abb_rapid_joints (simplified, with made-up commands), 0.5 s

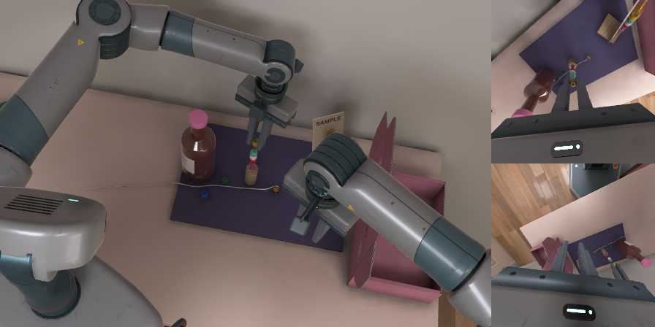R joints 118 51 -92 132 -66 93 -90, 423 -226 408, 4 -1 -100, 14 99 0, 25. L joints 95 12 -103 79 104 -83 64, 628 7 207, -15 0 -99, 0 -100 0, 16. Torso joints 763. Base. Camera -25 -303 1411, 43 22 -88, 55 -83 7
T_ROB_R: MoveAbsJ [118.3,50.7,-91.8,132.4,-65.7,93.0,-89.8], v10, fine, tool0;
T_ROB_R: g_MoveTo 24.8;
T_ROB_L: MoveAbsJ [94.6,12.0,-102.9,78.9,104.3,-82.6,64.4], v10, fine, tool0;
T_ROB_L: g_MoveTo 16.0;
Set_torso [763.2];
Set_base [0.0,0.0,0.0];

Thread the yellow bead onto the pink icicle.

T_ROB_R: MoveAbsJ [116.5,41.5,-99.2,139.4,-84.5,85.0,-35.8], v150, fine, tool0;
T_ROB_L: MoveAbsJ [93.8,12.0,-104.3,79.6,103.8,-80.7,64.9], v40, fine, tool0;
T_ROB_L: g_MoveTo 13.1;
Set_base [-0.1,0.2,0.0];
